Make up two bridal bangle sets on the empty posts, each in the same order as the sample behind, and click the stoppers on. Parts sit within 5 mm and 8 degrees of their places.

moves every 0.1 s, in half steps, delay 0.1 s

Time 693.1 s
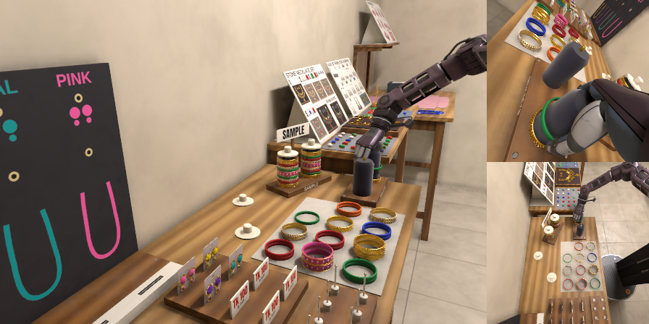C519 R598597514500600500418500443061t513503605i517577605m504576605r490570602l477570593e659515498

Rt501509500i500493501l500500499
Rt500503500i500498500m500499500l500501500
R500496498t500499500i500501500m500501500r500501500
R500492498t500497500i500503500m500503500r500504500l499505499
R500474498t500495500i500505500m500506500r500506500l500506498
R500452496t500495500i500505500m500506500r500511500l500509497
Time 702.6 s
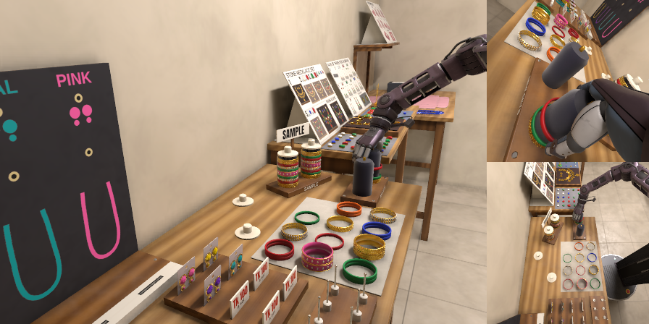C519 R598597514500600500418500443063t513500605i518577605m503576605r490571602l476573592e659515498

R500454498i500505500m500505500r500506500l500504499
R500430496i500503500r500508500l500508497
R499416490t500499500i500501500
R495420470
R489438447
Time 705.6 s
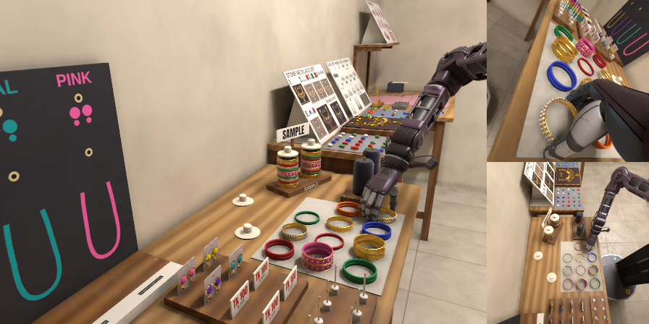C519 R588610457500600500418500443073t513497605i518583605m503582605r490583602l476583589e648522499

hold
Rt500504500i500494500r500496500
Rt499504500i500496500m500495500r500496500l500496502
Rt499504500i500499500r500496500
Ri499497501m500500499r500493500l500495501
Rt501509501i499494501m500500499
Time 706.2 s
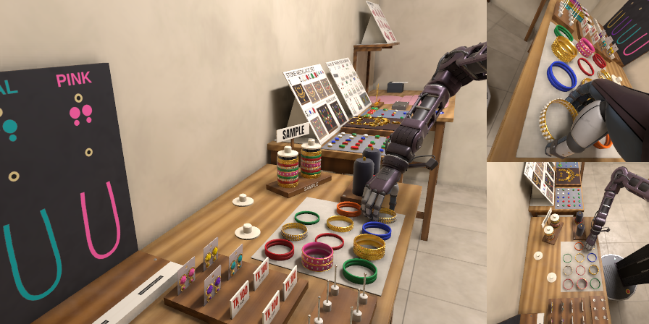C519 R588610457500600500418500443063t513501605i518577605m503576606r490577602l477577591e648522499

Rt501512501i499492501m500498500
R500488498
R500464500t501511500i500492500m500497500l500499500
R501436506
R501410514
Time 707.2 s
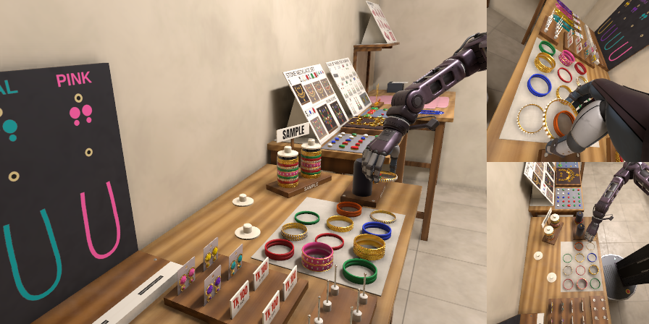C519 R589584467500600500418500443061t513503605i518576605m503576605r490572602l477572592e665513497

R518454603
R518470609
R521484611
R521498613
R519508611
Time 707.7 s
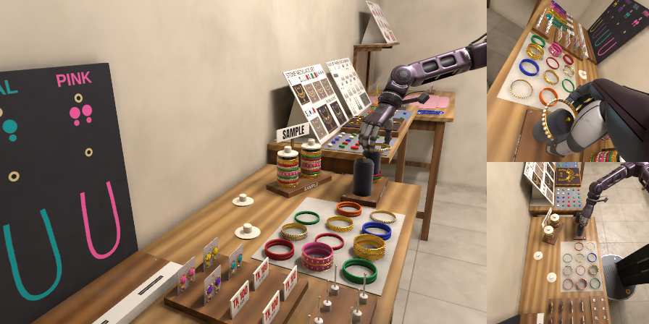C519 R594574492500600500418500443061t513503605i518576605m503576605r490572602l477572592e674511495

R517516597
R513520573
R508516545
R504508520
hold
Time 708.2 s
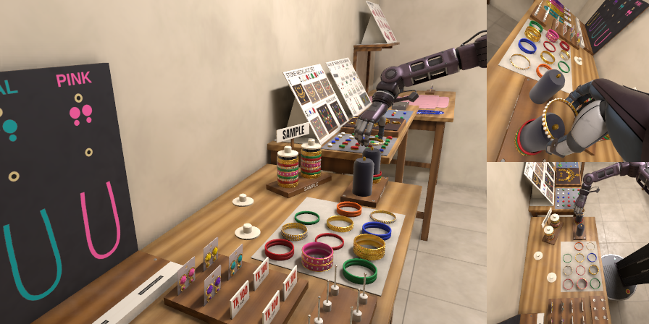C519 R598577514500600500418499442061t513503605i518576605m503576605r490572602l477572592e669511497

hold
hold
R500518498
R500536498
R498552498
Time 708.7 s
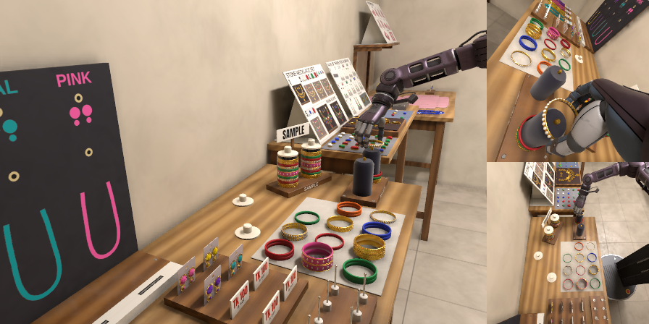C519 R598579514500600500418500442061t513503605i518576605m503576605r490572602l477572592e668512497

R498556498
R500558498
R500556498
R500548498
R500534498
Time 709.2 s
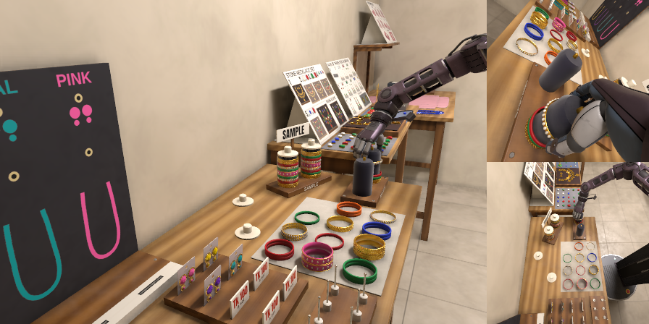C519 R598593514500600500418500443061t513503605i518576605m503576605r490572602l477572592e662514498

R500518498
hold
R500500498
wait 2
R500498498t500505500i500496500m500499500
R500496498t500499500i500499500m500499500
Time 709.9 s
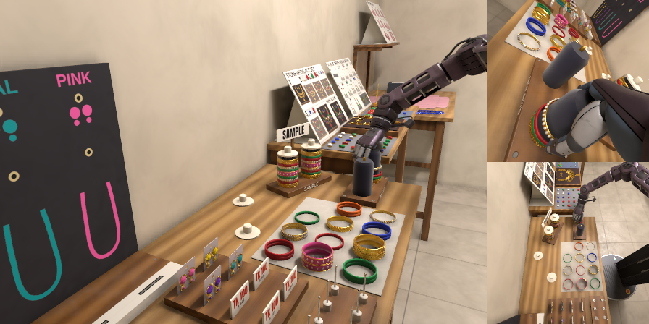C519 R598597514500600500418500443061t513503605i518577605m503576605r490572602l477572592e659515498

Rt500498500i500502500m500502500r500502500l500502500
R500492498t500496500i500504500m500505500r500505500l500503500
R500472498t500497500i500505500r500505500
R500448498m500504500r500504500
R497422492m500503500r500507500l500508497
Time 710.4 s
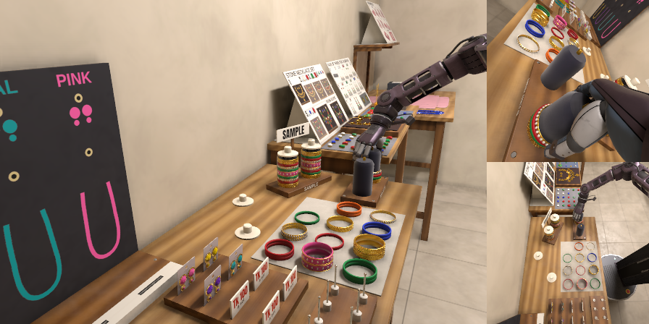C519 R598593514500600500418500443070t513498605i518581605m503581605r490576602l477575591e661514498

R493408485t500499500
R476418460m500501500
R460440436t500499500
R446468413
R440486401
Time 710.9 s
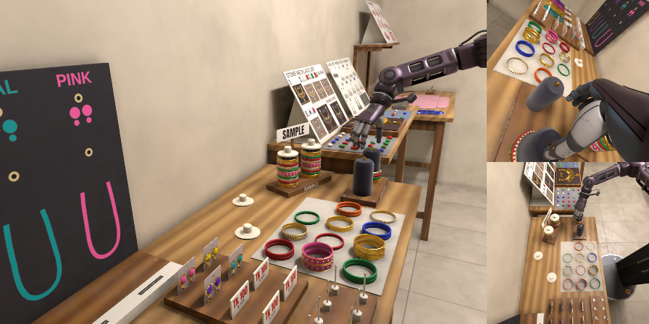C519 R593576506500600501418500443073t513497605i518582605m503583605r490582603l477583588e668511497

R438500395
R436508396e453498512
R436514396
R436516396
R438520397
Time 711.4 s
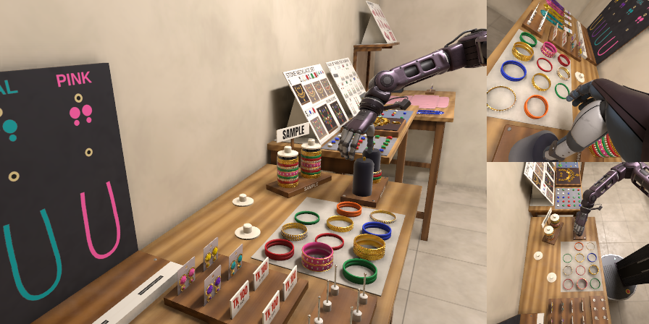C519 R577577481500600501418501443073t513496605i518582605m503583605r490582603l477583588e659511499

R438522397e410494504
R440524397e401488499
R440522399e397498490
R440526399
R440526397
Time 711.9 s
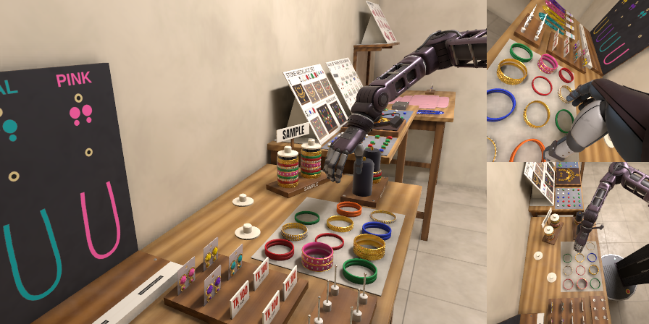C519 R562583456500600501418501442073t513496605i518582605m503583605r490582603l477583588e636511499

R440528399
R438528397
R438528399
R440530399e410542444
R441530403e416540438
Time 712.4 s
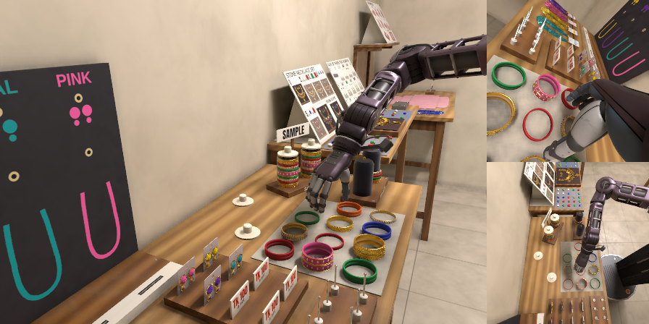C519 R547590431500600500418500442073t513496605i518582605m503583605r490582603l477583588e611519490

R443526407e424536435
R452520422e440530441
R466514441e460522456
R481506468e477512474
hold
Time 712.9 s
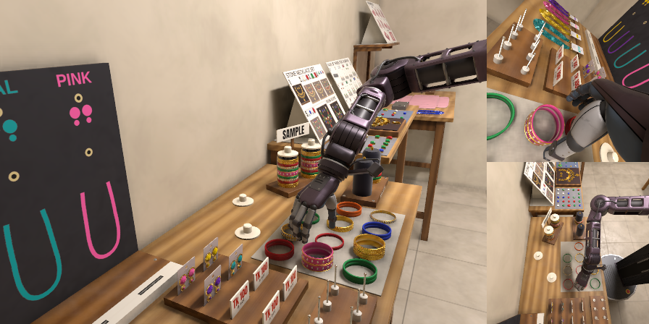C519 R535595412500600500418500442073t513496605i518582605m503583605r490582603l477583588e593527475

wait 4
R502500498
hold
hold
hold
R504522500
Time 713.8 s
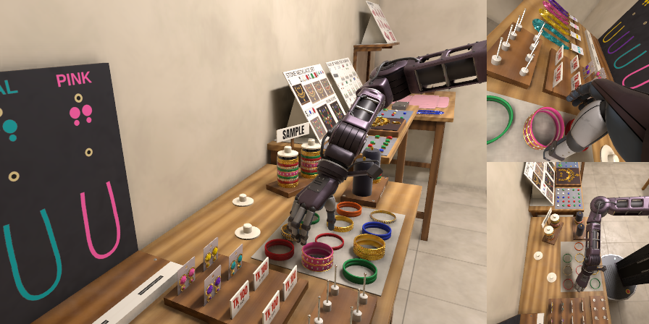C519 R535595412500600500418500443073t513496605i518582605m503583605r490582603l477583588e592527474

R504546500
R504556498
R500546498
R500526498
R502510498
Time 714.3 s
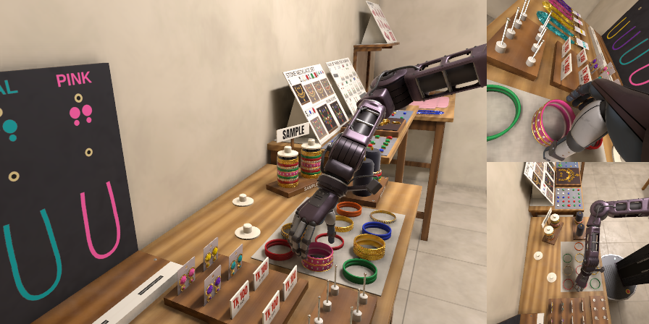C519 R535604412500600500418500443073t513496605i518582605m503583605r490582603l477583588e593533473

hold
hold
hold
Rt500505500i500495500m500495500r500496500l500496502
hold
Ri500495500m500495500l500496502
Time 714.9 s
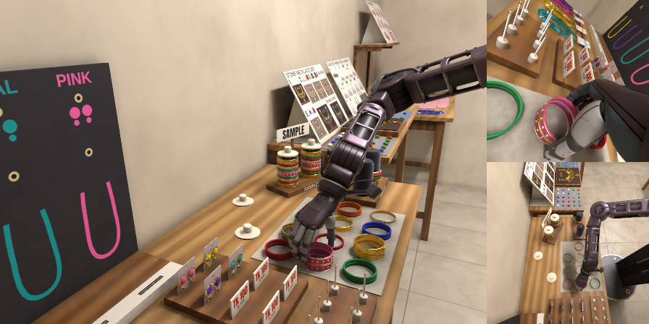C519 R535606412500600500418500443069t513499605i518580605m503580605r490580602l477581589e593534472

Rt500504500i500495500m500495500r500496500l500496502
Rt500503500i500498500m500499500r500494500l500495502
Rt500508500i500496500m500499500
Rt500512501i499494501m500499500
hold
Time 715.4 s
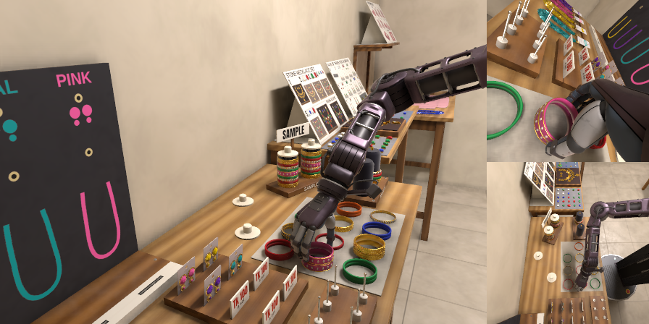C519 R535606412500600500418500443062t513502604i518577605m503576605r490573602l477575592e593534472

R502488500t501513500i499490500m500495500r500497500l500497500
R504466504t501512500
R514446523i500490500
R531436547e535446553
R547436572m500497500e554440565
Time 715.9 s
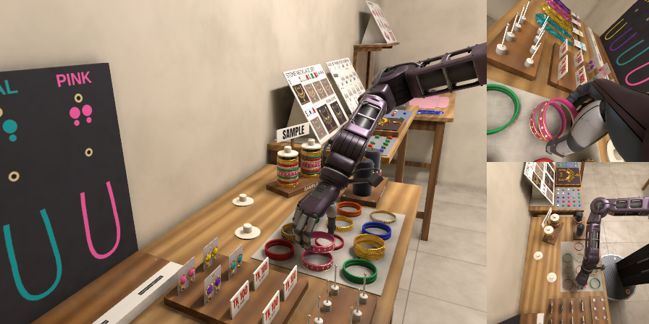C519 R537599415500600500418500443060t513503605i518577605m503575605r490570602l477571592e595531475

R556442585e571444568
R561450591e585448566
R561458593e588448558
R561462595
R561466597
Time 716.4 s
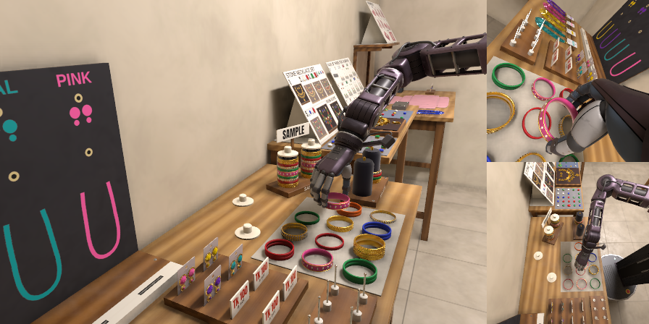C519 R551586437499600500418500443060t513503605i518577605m503575605r490570602l477571592e612517491

R561468597
R562472599
R561474597
R562476599
R564478600
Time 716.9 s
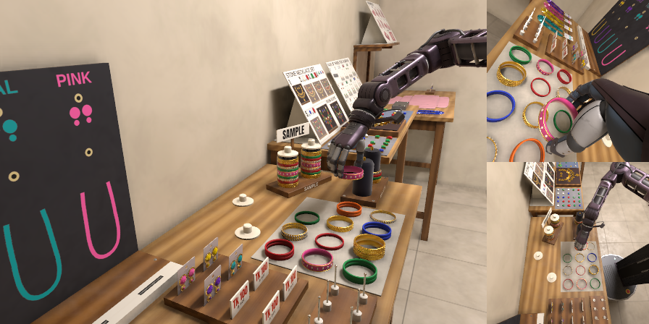C519 R566579461500600500418500443060t513503605i518577605m503575605r490570602l477571592e638510499

R564482600
R564484600t499512500
R562486601
R562488601
R562492601
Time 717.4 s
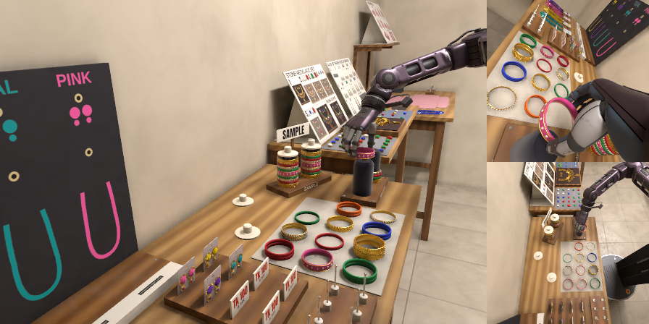C519 R582575487500600500418500443060t512503605i518577605m503576605r490570602l477571592e661511498

R562496599
R560500599
R552506587
R543508568
R526506542t501512500
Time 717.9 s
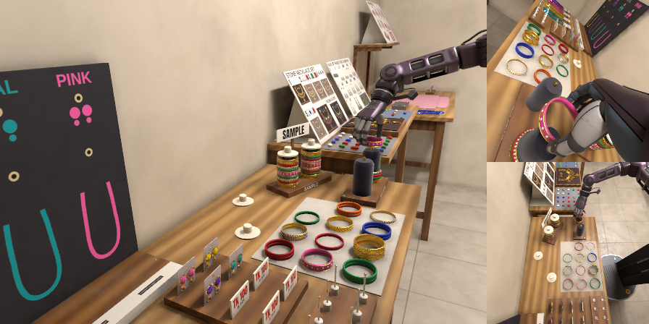C519 R596575510499600500418499443060t512503605i518577605m503576605r490570602l477571592e669511496

R512502517
hold
hold
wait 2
R498500498
hold
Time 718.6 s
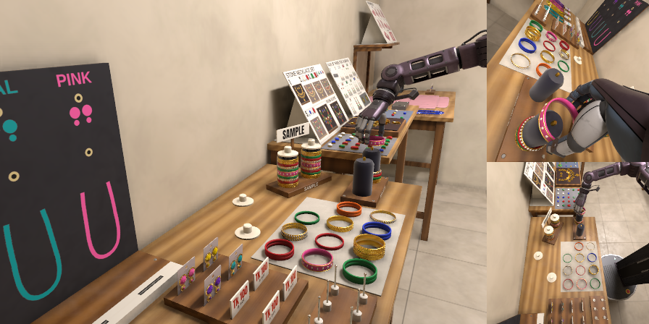C519 R599575514500600500418500443060t512503605i518577605m503576605r490570602l477571592e669511496

hold
hold
R498518498t502512500
R498538498
R498554498
R500560498
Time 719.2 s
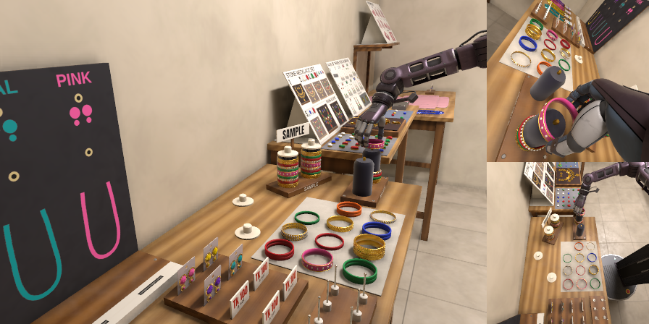C519 R598579514500600500418500442060t513503605i518577605m503576605r490570602l477571592e668512497

R500564496
R500560498
R500550498
R500540498
R500522498
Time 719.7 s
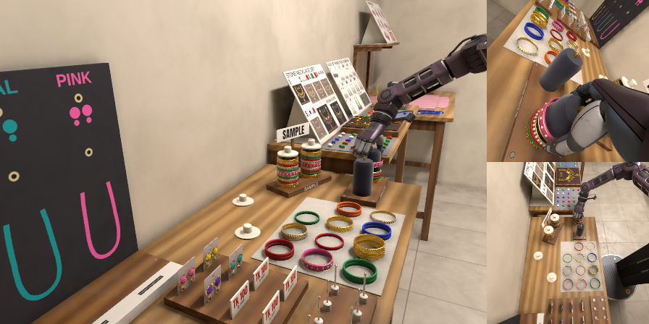C519 R598594514500600500418500443060t514503605i518577605m503575605r490570602l477571592e661514498

Rt499512500
R500500498
hold
hold
R500498498t500506500i500495500m500498500
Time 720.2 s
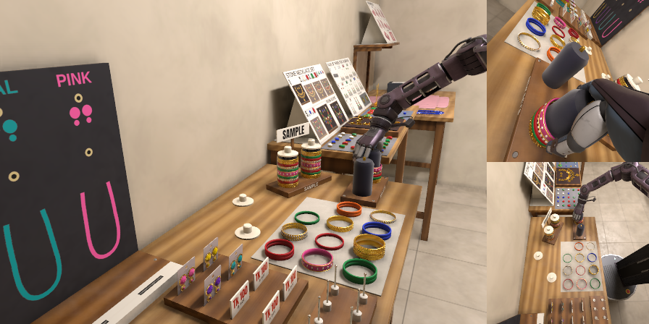C519 R598597514500600500418500443060t513503605i518577605m503575605r490570602l477571592e660515498

R500496498t501500500i500500501m500499500
Rt500498500i500502500m500502500r500502500l500502500
R500492498t500496500i500504500m500505500r500505500l500504500
R500476498t500495500i500506500m500507500r500512500l500510497
R500454498t500496500i500505500
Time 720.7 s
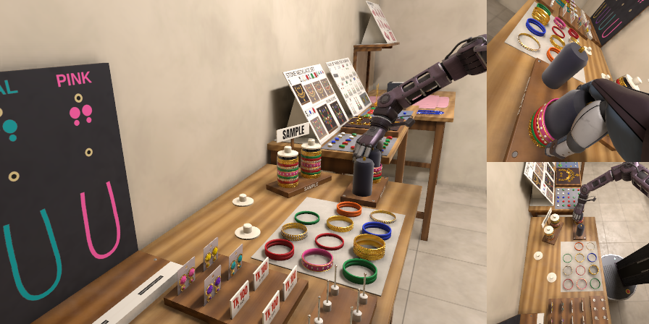C519 R598596514500600500418500443067t513499605i518580605m503578605r490573603l476575592e660515498

R500432496i500502500m500503500l500507497
R499418490i500499500
R495422466
R488436441
R484458415
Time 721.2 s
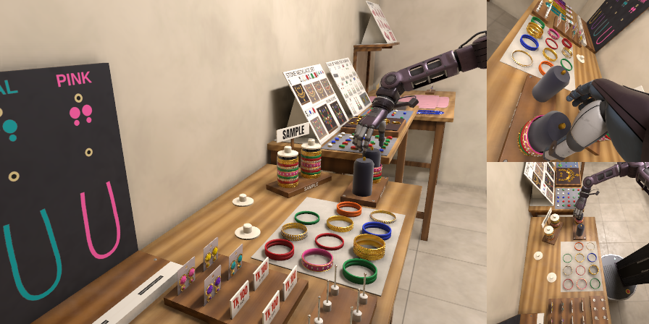C519 R597579511500600501418500443074t513496605i518582605m503583605r490582603l476583588e668512497

R480480399
R480502391
R478518392
R480534395
R480546397
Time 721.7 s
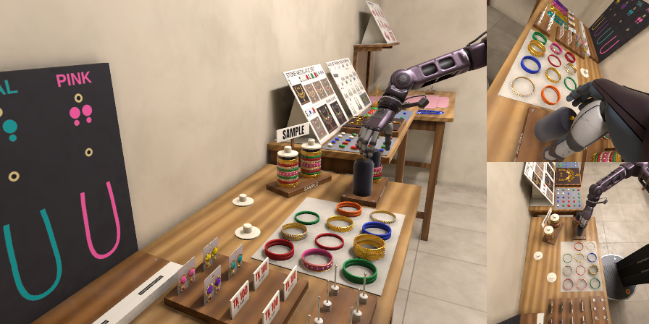C519 R593578486500600501418501443074t513496605i518582605m503583605r490582603l476583588e672511495

R481558405
R484566411e447516515
R484570419e437518514
R487570425e429518511
R488560441e440524506
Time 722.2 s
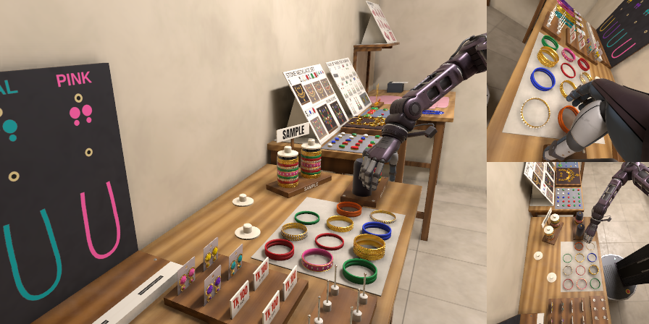C519 R589593465500600500418500443074t513496605i518582605m503583605r490582603l476583588e661514498

R492544457e456522502
R498524476
R499508490
hold
hold
